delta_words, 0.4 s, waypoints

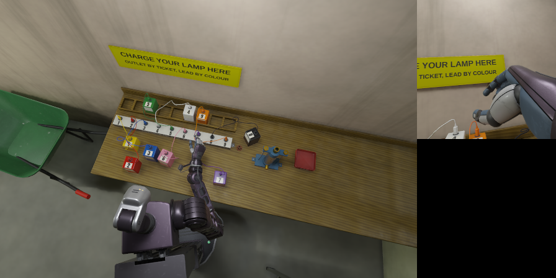R -97 1127 450, -34 32 88, 59 -66 46, 17, tips 13 19 104, 13 60 105, 6 36 62, -8 34 55, -18 33 50. Base. Camera 1387, -1 93 37, 100 1 0

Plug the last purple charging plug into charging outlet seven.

done
